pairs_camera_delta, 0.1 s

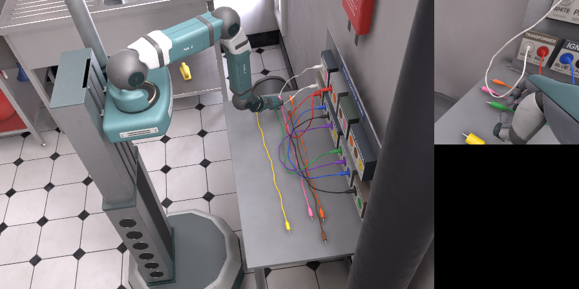R 218 -154 1832, 7 20 98, 99 -14 -5, 9, tips 18 30 106, 18 64 108, 6 44 74. Camera 1359, -13 -63 -76

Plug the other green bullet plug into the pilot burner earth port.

position x=+3 y=+1 z=+0 rotation rx=+0.4 ry=+0.4 rz=-0.1 grip=+1 thumb thumb_x=+0 thumb_y=+0 thumb_z=+0 index index_x=+0 index_y=+0 index_z=+0 middle middle_x=+0 middle_y=+0 middle_z=-1
